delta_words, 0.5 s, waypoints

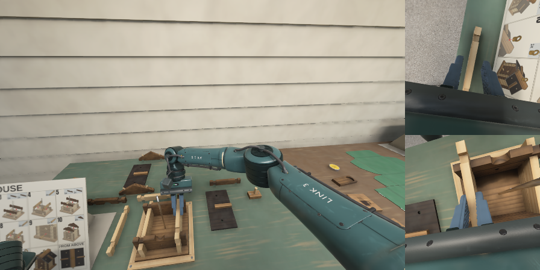R -90 491 295, 6 87 -50, -99 0 -11, 13. L -491 516 86, -50 86 -5, -11 0 99, 32. Base. Head -7 30. Camera 603, 0 49 87, 100 0 0

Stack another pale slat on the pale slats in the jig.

R right 1 down 7 near 1 close 13 L right 0 B500500500
